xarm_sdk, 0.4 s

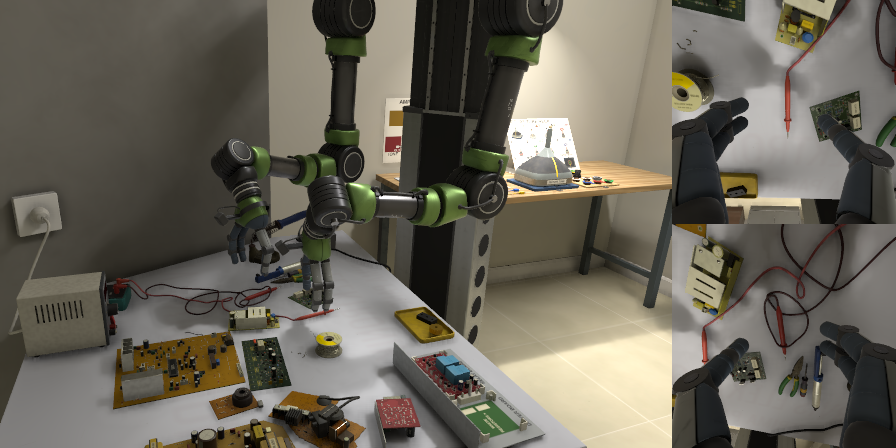R 436 -185 90, 4 0 -100, -10 -100 0, 79, tips 0 -49 145, 12 47 146, -12 48 147. L 414 -15 61, 1 -3 -100, -50 -87 2, 77, tips 0 47 145, 12 -46 147, -12 -48 147. Base. Camera 1146 644 543, -73 -60 -31, -64 77 2
right.set_servo_cartesian([436.0, -184.9, 90.1, -179.8, -2.1, -5.6])
right.set_gripper_position(533)
right.move_thumb(0.0, -48.7, 145.5)
right.move_index(11.5, 46.9, 146.5)
right.move_middle(-11.5, 48.0, 146.6)
left.set_servo_cartesian([413.8, -15.0, 61.1, 178.7, -1.2, -30.0])
left.set_gripper_position(521)
left.move_thumb(0.0, 47.0, 145.4)
left.move_index(11.5, -46.3, 146.6)
left.move_middle(-11.5, -48.3, 146.9)
base.move(0.0, 0.0, 0.0)

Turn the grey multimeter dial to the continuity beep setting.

right.set_servo_cartesian([468.3, -215.3, 93.7, -177.3, -13.1, -12.9])
right.set_gripper_position(295)
right.move_thumb(0.0, -29.5, 145.5)
right.move_index(11.5, 28.0, 146.5)
right.move_middle(-11.5, 29.2, 146.7)
left.set_servo_cartesian([407.8, -2.3, 72.6, 174.9, -4.3, -28.6])
left.set_gripper_position(429)
left.move_thumb(0.0, 36.9, 145.5)
left.move_index(11.5, -38.2, 146.7)
left.move_middle(-11.5, -40.1, 147.0)
base.move(-0.1, 0.0, 0.0)
